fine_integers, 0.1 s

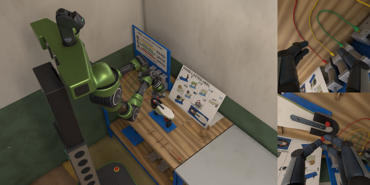R 562 76 996, 9 19 -98, -55 83 11, 0, tips 0 -12 144, 12 9 147, -12 -3 143. L 599 349 961, -6 7 -100, 79 62 0, 80, tips 0 49 146, 12 -48 147, -12 -48 147. Base. Camera -202 -1108 2506, 32 62 -72, 86 -51 -6
56238,7577,99591,-8472,28672,2422,0,0,-1235,14390,1151,857,14667,-1152,-337,14348,59924,34945,96053,-13352,-27537,-548,8001,0,4924,14584,1151,-4791,14654,-1151,-4783,14668,0,0,0

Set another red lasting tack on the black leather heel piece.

56233,7583,99592,-8473,28672,2419,16,0,-476,14095,1152,-537,14067,-1151,-618,14201,59924,34946,96055,-13351,-27534,-558,8029,0,4896,14535,1151,-4794,14648,-1152,-4752,14663,2,6,1
